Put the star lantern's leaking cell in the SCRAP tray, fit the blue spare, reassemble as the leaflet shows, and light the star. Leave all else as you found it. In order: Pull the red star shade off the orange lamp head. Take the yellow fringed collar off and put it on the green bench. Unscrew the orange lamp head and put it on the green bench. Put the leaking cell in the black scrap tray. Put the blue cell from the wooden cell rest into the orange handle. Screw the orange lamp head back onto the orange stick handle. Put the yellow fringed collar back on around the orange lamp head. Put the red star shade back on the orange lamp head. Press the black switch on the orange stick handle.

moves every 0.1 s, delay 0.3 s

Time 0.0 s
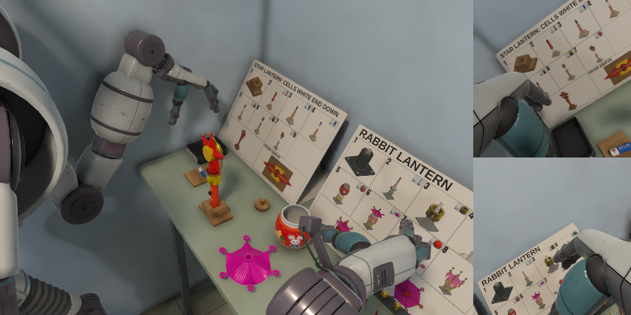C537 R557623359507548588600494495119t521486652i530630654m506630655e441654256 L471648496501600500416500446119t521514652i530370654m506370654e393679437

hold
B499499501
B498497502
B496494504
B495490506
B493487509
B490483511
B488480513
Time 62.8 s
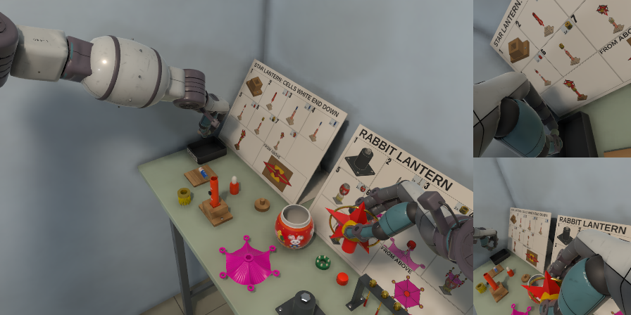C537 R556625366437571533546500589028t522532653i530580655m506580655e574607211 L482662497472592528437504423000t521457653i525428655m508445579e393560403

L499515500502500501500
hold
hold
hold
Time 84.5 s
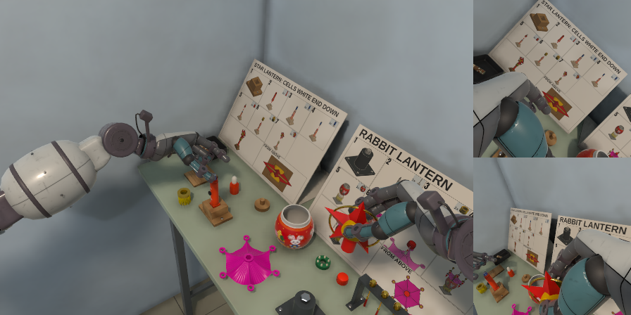C537 R555624366437571533546500589028t522531653i529580654m506579654e574607211 L490652440581547465472478406061t522498653i522388655m509446593e351644359

L521511527505483537500t500490500i500510500
L520518523505484538500t500491500i500510500
L517529517505484538500t500492500i500505500
L514535510504485535500t500498500i500505500
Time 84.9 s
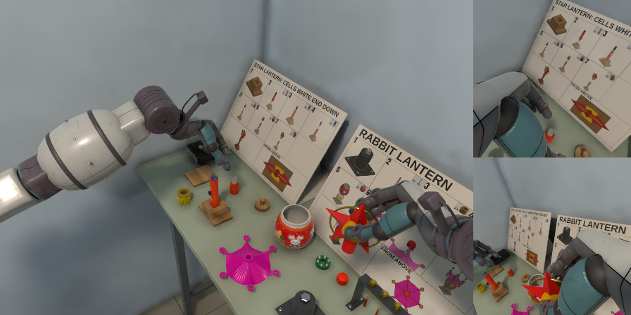C537 R556625366437571533546500589028t522531653i529580654m506579654e574607211 L497654452550586487510480403038t521483653i522402655m509446593e375632376

L508533503503488527500t500497500e557481501
L504524500503493518500t500499500i500504500
L500513499502497509500t500493499i501508499m500500498
Lt500499500i500500499m500500501
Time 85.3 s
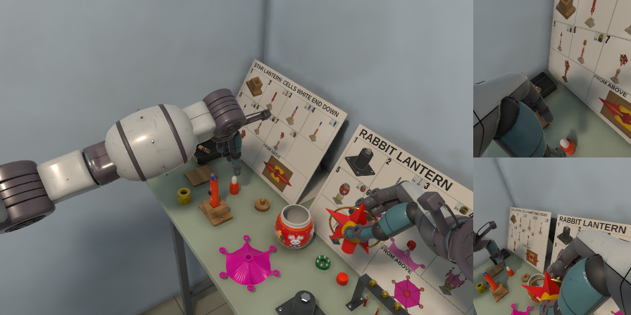C537 R556625366437570533546500589028t522531653i529580654m506579654e574607211 L501667458508600498535495407029t521476653i522409655m509446593e403622380

Rt502524493 Li500497500m500500501
hold
hold
hold
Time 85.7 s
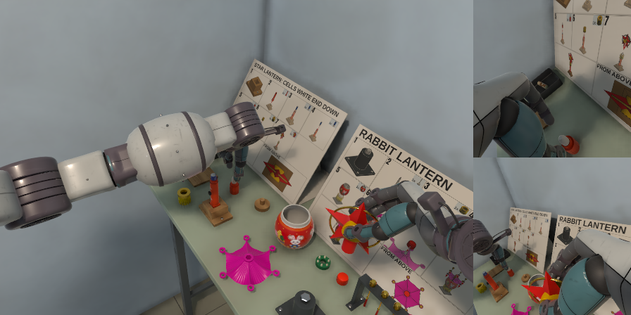C537 R555625366437571533546500589028t522531653i529580654m506580654e574607211 L501670458501600500538500408025t521474653i522411654m509446593e407621379

L500501500
L500502500
hold
hold
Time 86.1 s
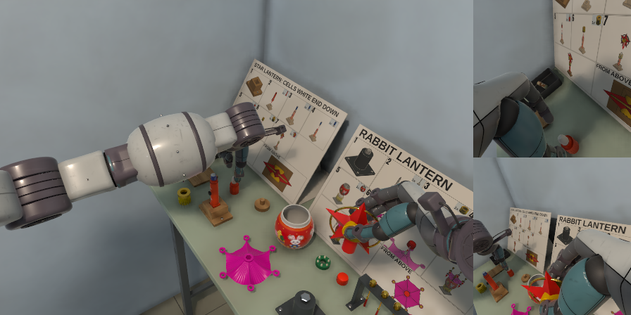C537 R556625366437570533546500589028t522531653i529580654m506580654e574607211 L501671458501600500538500408026t521474653i522410655m509446593e407621379

hold
hold
Le497490508
Le494481515
L500499500e492476517
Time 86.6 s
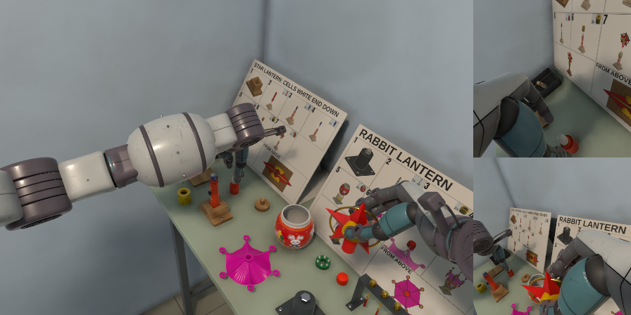C537 R556625366437570533546500589028t522531653i529580654m506580654e574607211 L501671458501600500538500408026t521474653i522410655m509446593e407621379

Le493477516
L500500500499500500500e495476516
Le496475515
L500499500e497475514
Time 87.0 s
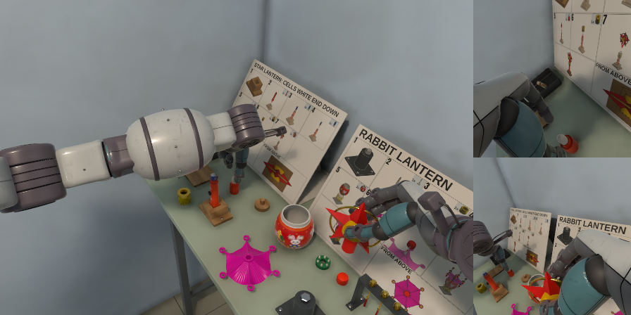C537 R556625366437570533546500589028t522531653i529580654m506580654e574607211 L501671458500600500538500408026t521474653i522410655m509446593e405615383

Le497474513
L499500500e499479510
hold
hold
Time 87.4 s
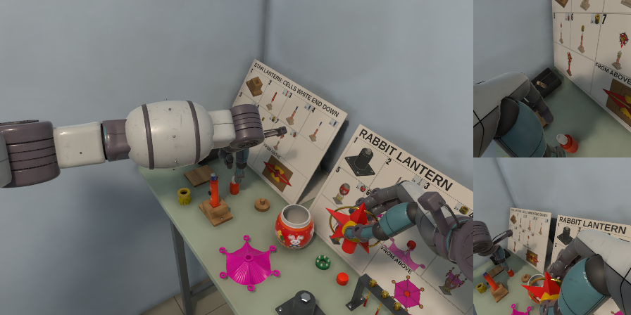C537 R556625366437570533546500589028t522531653i529580654m506580654e574607211 L501671458500600500538500408026t521474653i522410655m509446593e403605389

hold
L500509500
L500519501
L501528500
